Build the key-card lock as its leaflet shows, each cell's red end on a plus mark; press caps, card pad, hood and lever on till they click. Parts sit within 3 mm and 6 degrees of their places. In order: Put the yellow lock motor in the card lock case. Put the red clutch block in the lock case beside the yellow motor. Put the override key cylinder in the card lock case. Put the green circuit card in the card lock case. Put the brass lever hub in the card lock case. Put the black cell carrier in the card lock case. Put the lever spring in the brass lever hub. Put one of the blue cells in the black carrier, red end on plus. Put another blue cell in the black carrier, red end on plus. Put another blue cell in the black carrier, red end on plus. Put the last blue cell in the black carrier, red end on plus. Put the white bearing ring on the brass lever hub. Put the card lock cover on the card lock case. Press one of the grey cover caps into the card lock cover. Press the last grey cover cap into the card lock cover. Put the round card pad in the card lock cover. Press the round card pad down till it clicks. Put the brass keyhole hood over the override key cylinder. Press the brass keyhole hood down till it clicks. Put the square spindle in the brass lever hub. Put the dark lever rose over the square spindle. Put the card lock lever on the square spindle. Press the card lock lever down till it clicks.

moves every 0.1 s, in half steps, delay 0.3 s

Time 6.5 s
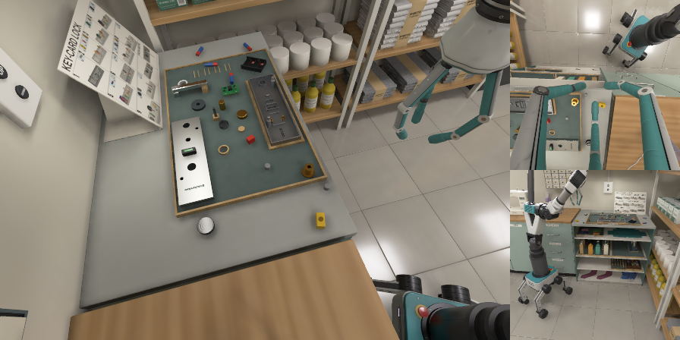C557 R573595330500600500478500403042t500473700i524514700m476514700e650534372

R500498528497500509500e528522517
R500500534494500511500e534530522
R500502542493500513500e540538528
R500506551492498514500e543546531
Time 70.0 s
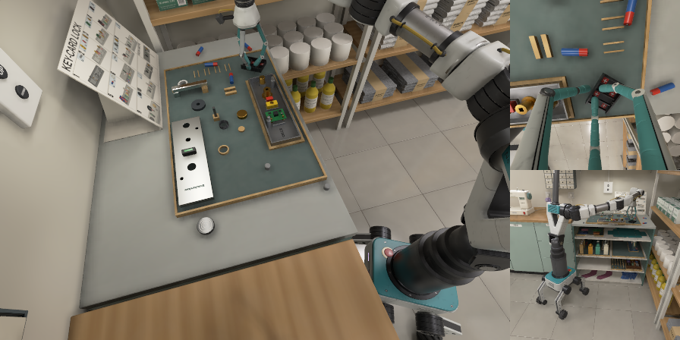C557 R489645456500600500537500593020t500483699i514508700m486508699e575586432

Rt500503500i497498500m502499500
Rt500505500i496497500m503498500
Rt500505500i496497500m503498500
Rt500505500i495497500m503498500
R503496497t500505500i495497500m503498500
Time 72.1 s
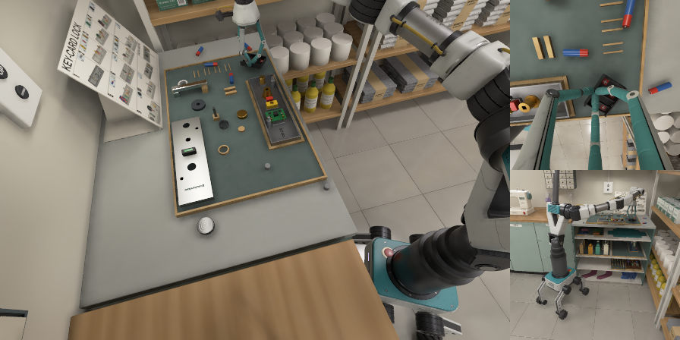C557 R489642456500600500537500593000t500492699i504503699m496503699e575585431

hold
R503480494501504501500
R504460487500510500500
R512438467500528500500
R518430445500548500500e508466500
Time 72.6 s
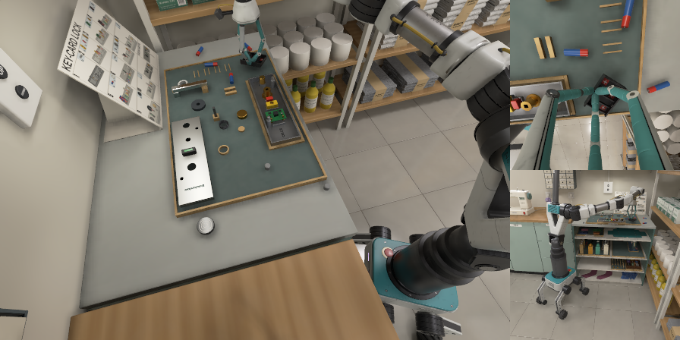C557 R489641456500600500537500593000t500492699i504503699m496503699e574584431

R526438425501570499500e523472508
R530452412500584497500
R532470405497590497500
R532482402499592499500
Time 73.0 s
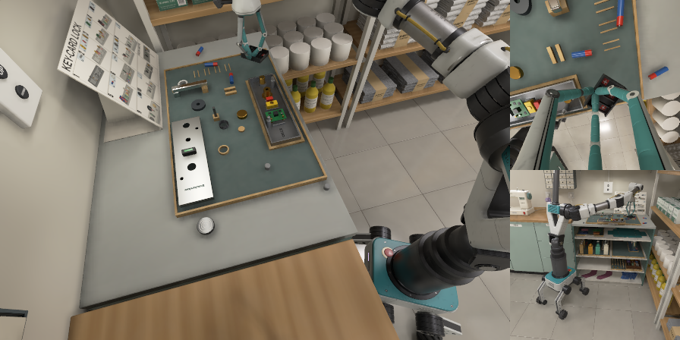C557 R491631450500600500555500584000t500492699i504503699m496503699e576580431

R533490404499594499500
R535494402500594497500
R532496402499596496500
R532496402499596496500
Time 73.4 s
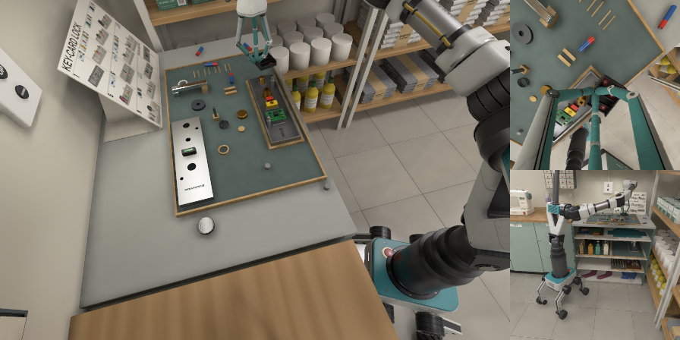C557 R496627433501600500591499542000t500492699i504503699m496503699e581578434

R532496402499596496500e503494500
R532498405500594497500
R532500402500594497500
R532504402500594497500
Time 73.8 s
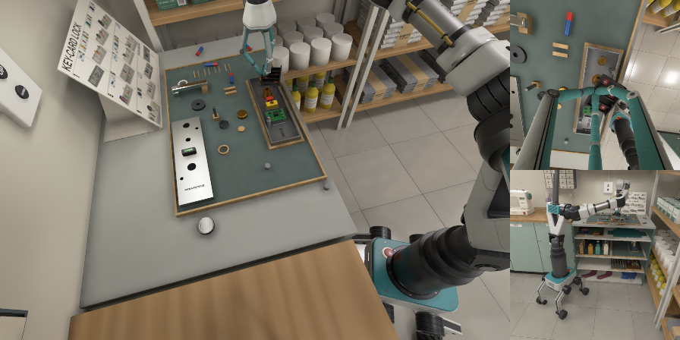C557 R502626416502600499599498484000t500492699i504503699m496503699e584578436

R530512404499594496500
R530520406499592496500
R529540413500584494500
R525556429501570496500
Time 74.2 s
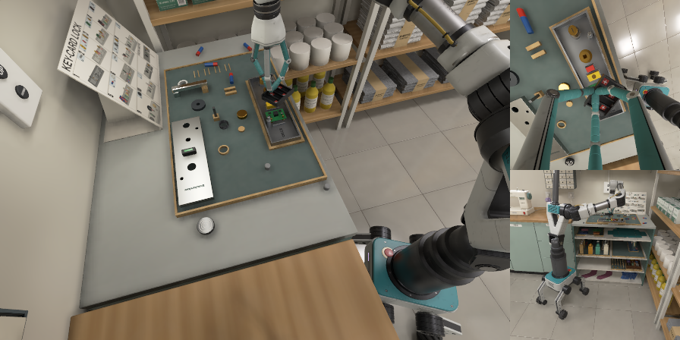C557 R507627399503600499574497433000t500492699i504503699m496503699e584577435

R517562455500544497500e499518504
R508552477499522499500
R504530493
R503514497
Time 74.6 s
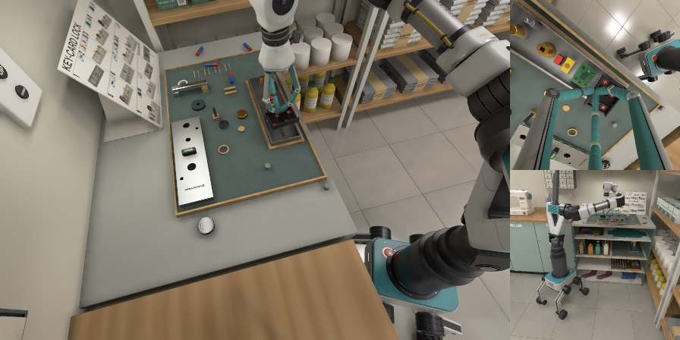C557 R512635385504600498533497406000t500492699i504504699m496503699e582578435

hold
hold
hold
hold
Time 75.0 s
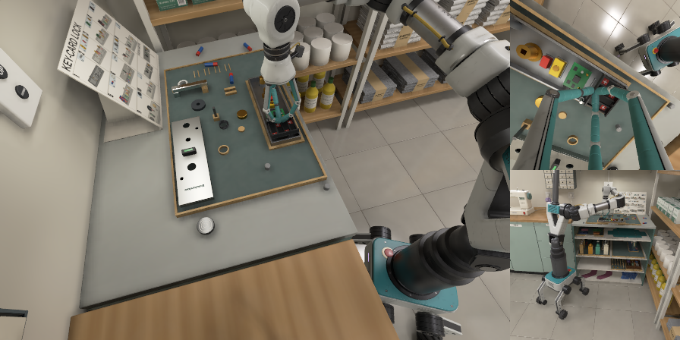C557 R513641383504600497528496404000t500492699i504504699m496503699e582580435

hold
R499496499
hold
hold
R501498499
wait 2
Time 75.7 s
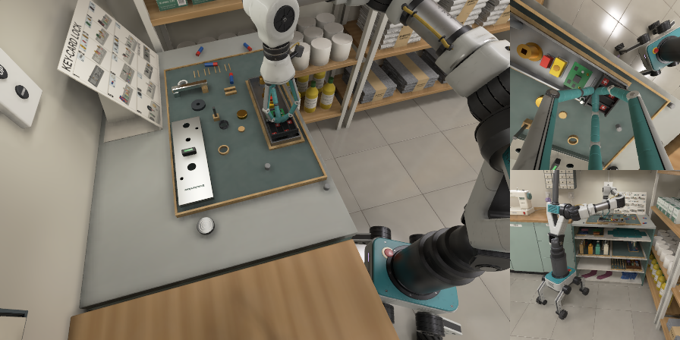C557 R512641383504600497528495404000t500492699i504504699m496503699e582580435

hold
R501500499
R501504499
R501508499
R500510500496498499500
R501508501491500497500
R500504503491500497500
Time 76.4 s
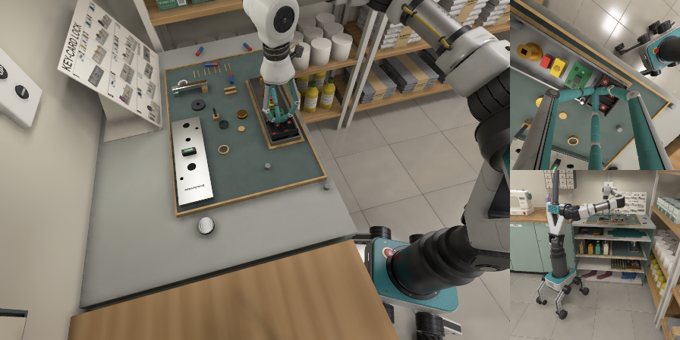C557 R512641384504600497528496404000t500492699i504504699m496503699e582580435

hold
hold
hold
R503498497
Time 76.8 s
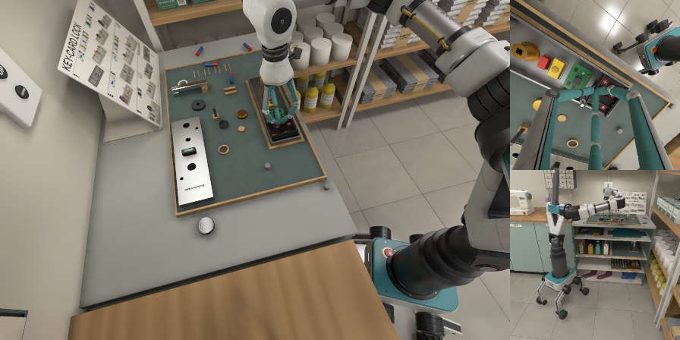C557 R512643384506600493528492404000t500492699i504504699m496503699e583582436

hold
R503500497
R501502499
R501502499
R501502499
R501502499
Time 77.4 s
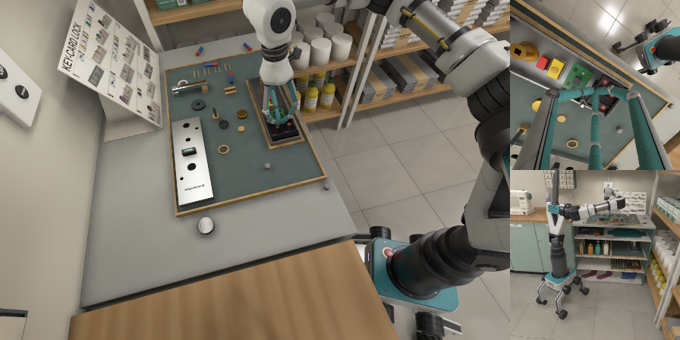C557 R512644384506600492528491404000t500492699i504504699m496503699e583582436

R503502497
R501504496507500501500
R501506493510500501500
R501504493509500503500
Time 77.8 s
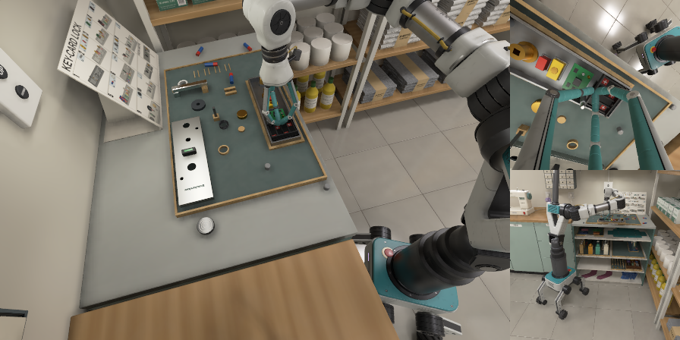C557 R512644384506600492528491404000t500492699i504504699m496503699e583583436

hold
hold
hold
hold
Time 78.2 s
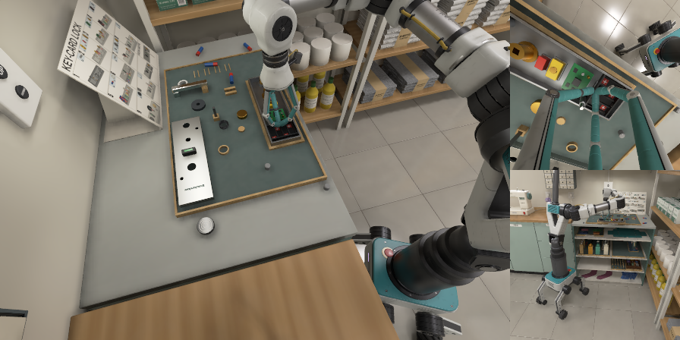C557 R512646384505600497528495404000t500492699i504504699m496503699e582582436

hold
Rt500507498i492495497m508495497
Rt500499500i500500501m501500500
Ri501500500m499500500
Rt500499500i501500500m498500500
Rt500498500i502501500m497501500
Rt500498500i503501500m497501500
Rt500497500i504502500m497501500
Rt500499500
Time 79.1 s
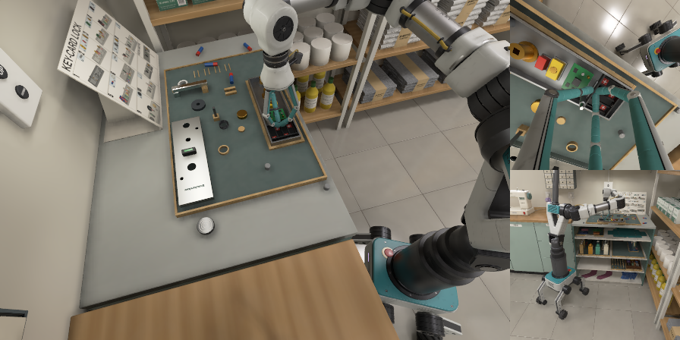C557 R512646384505600497528495404003t500490699i505505699m495505699e582582436

Ri503501500m497501500
Rm497501500
R503488497
R503472497t500499500i501500500
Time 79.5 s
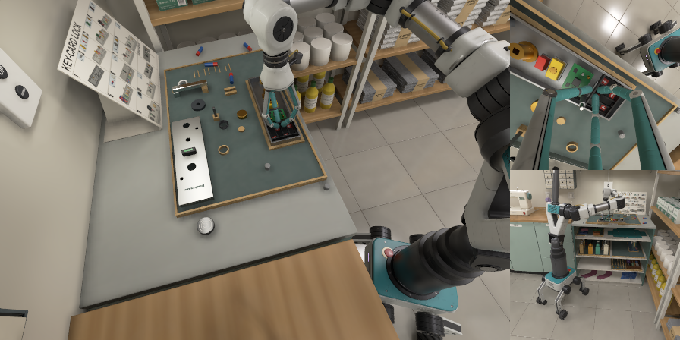C557 R512646384505600497528495404010t500487699i509507699m492506699e582582436

R491450497t500494500i505502500m495503500
R475432500503504500500t500489500i510505500m490505500
R448434502503508500500t500486500i512507500m487507500
R422446505503512503500i509505500
